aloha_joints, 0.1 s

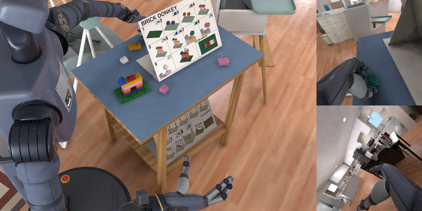R joints -4 24 31 131 65 -48 73, 495 -318 1153, 60 80 7, 80 -60 -5, 96, tips 15 -12 123, 21 106 124, 4 106 125, -13 107 122, -28 104 102. L joints 21 65 -51 28 -23 29 142, 427 741 743, 30 -30 -91, -70 -71 0, 28, tips 15 -17 124, 15 -76 125, 7 -43 74, -10 -40 66, -21 -39 59. Torso joints 717. Base. Camera 330 -738 1936, 6 63 -77, 99 -11 -1
[0.362, 1.143, -0.890, 0.495, -0.399, 0.511, 2.480, 0.29, 0.015, -0.017, 0.124, 0.015, -0.076, 0.125, 0.007, -0.043, 0.074, -0.010, -0.040, 0.066, -0.021, -0.039, 0.059, -0.063, 0.425, 0.543, 2.283, 1.134, -0.846, 1.274, 1.00, 0.015, -0.012, 0.123, 0.021, 0.106, 0.124, 0.004, 0.106, 0.125, -0.013, 0.107, 0.122, -0.028, 0.104, 0.102, 0.717, 0.000, 0.000, 0.000]

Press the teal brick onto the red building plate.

[0.375, 1.122, -0.890, 0.466, -0.404, 0.516, 2.469, 0.24, 0.015, -0.020, 0.124, 0.015, -0.071, 0.125, 0.007, -0.044, 0.074, -0.010, -0.040, 0.066, -0.021, -0.039, 0.060, -0.063, 0.425, 0.542, 2.283, 1.134, -0.846, 1.274, 1.00, 0.015, -0.012, 0.123, 0.021, 0.106, 0.124, 0.004, 0.106, 0.125, -0.013, 0.107, 0.122, -0.028, 0.104, 0.102, 0.717, 0.000, 0.000, 0.000]
